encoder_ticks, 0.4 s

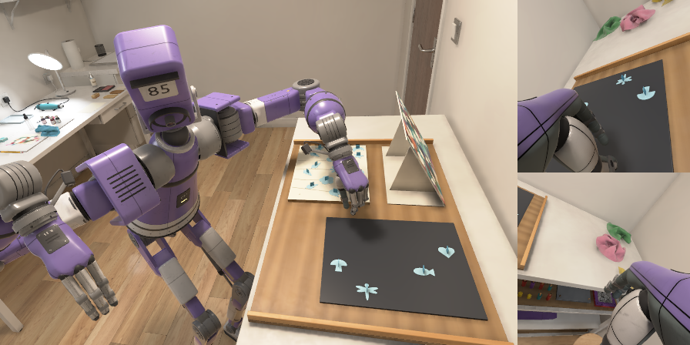R joints -32 77 113 133 101 -98 31, 316 -367 1117, 0 0 -100, 100 0 0, 96, tips 15 -12 123, 21 106 124, 4 106 125, -13 107 122. L joints 124 76 -90 124 76 -54 26, 494 228 960, 6 -3 -100, -89 45 -7, 7, tips 15 -31 124, 15 -63 125, 7 -43 74, -10 -40 66. Torso joints 368. Camera 849 -427 1587, -61 57 -55, 74 66 -13
1680,2921,3332,3558,3191,935,2396,96,15,-12,123,21,106,124,4,106,125,-13,107,122,3455,2913,1026,3454,2909,1434,2341,7,15,-31,124,15,-63,125,7,-43,74,-10,-40,66,368

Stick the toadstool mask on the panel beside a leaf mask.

1680,2920,3332,3557,3192,935,2395,96,15,-12,123,21,106,124,4,106,125,-13,107,122,3436,2781,1045,3491,2704,1268,2823,8,15,-31,124,15,-63,125,6,-43,74,-10,-40,65,368
